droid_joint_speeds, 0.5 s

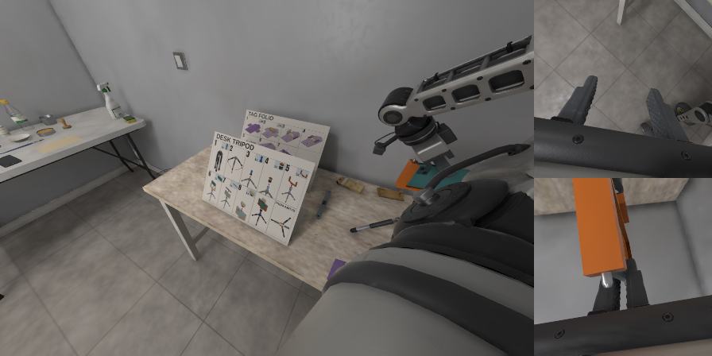R joints 24 129 -57 116 84 -95 -33, 87 -607 1079, -65 -42 -64, 54 -84 0, 9. L joints 15 55 1 118 -108 90 -11, 433 305 1011, 40 -32 -86, -62 -78 0, 60. Torso joints 459. Base. Head -40 40. Camera 105 -55 1341, 59 -49 -64, -64 -77 0

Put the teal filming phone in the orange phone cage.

[0.00, 0.00, 0.00, 0.00, 0.00, 0.00, 0.00, 0.69, 0.00, 0.00, 0.00, 0.00, 0.00, 0.00, 0.00, 0.46, 0.000, 0.000, 0.000, 0.000, 0.00, 0.00]
